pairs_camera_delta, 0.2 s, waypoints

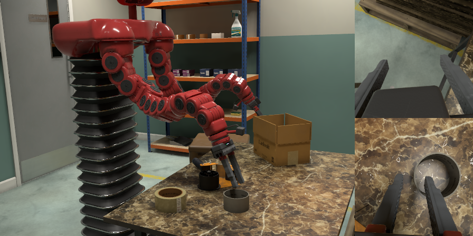R 198 209 1273, 38 92 -7, -59 19 -79, 32. L 457 19 2031, 60 78 16, 1 20 -98, 80. Camera 535, -3 -98 -20

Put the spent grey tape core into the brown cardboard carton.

R: position x=+12 y=+32 z=-1 rotation rx=-0.7 ry=-0.6 rz=+0.1 | L: position x=+0 y=+0 z=+0 rotation rx=-0.2 ry=+0.8 rz=+0.3
